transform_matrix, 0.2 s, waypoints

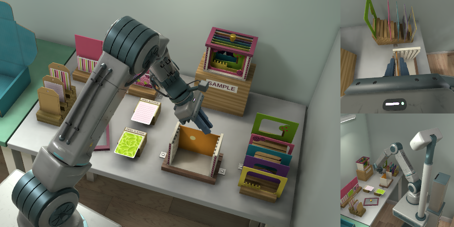R 574 -166 147, 13 -65 -75, -98 -21 1, 13. Camera -337 -466 1158, 64 30 -71, 48 -87 7
matrix: 0.162 -0.979 0.126 0.574 -0.735 -0.205 -0.646 -0.166 0.659 0.012 -0.752 0.147; gripper: 0.013

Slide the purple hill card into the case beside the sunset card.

matrix: 0.156 -0.979 0.134 0.575 -0.740 -0.205 -0.641 -0.207 0.655 0.001 -0.756 0.165
